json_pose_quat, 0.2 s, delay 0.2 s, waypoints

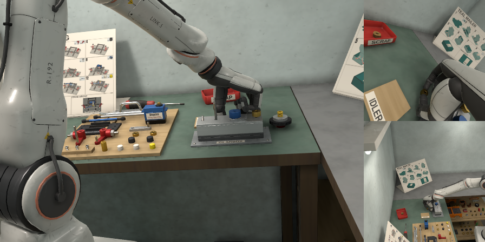R 632 -220 -2, 1 -2 -100, 66 -75 3, 4, tips 24 47 154, 25 84 156, 9 62 97, -14 57 86, -30 57 78. Base. Camera -377 -433 400, 88 33 -34, 31 -94 -11
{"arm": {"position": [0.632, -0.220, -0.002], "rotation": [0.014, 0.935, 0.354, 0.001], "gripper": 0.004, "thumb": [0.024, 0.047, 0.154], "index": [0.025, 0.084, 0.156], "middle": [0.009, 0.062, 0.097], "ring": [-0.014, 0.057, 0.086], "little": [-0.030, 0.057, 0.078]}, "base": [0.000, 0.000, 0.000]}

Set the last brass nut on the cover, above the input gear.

{"arm": {"position": [0.632, -0.221, 0.011], "gripper": 0.000, "thumb": [0.025, 0.054, 0.152], "index": [0.026, 0.077, 0.154], "middle": [0.009, 0.062, 0.090], "ring": [-0.015, 0.058, 0.081], "little": [-0.030, 0.059, 0.073]}}
